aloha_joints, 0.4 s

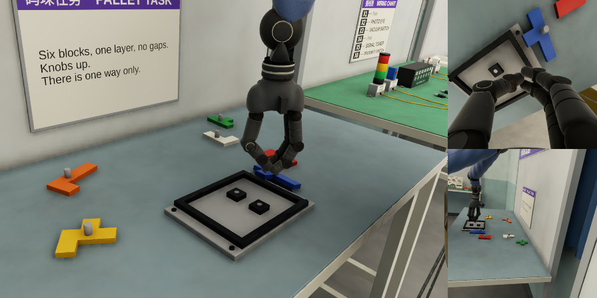R joints 123 15 -114 130 -59 18 -16, 501 32 85, -5 -2 -100, -77 -63 5, 0, tips 0 -8 175, 15 6 176, -15 6 176. Torso joints 603. Camera 276 710 426, 40 -82 -41, -88 -47 7
[2.142, 0.255, -1.982, 2.276, -1.028, 0.311, -0.278, 0.00, 0.000, -0.008, 0.175, 0.015, 0.006, 0.176, -0.015, 0.006, 0.176, 0.603]

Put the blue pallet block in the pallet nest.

[2.141, 0.284, -1.985, 2.295, -1.022, 0.286, -0.286, 0.00, 0.000, -0.011, 0.175, 0.015, 0.011, 0.177, -0.015, 0.011, 0.177, 0.603]
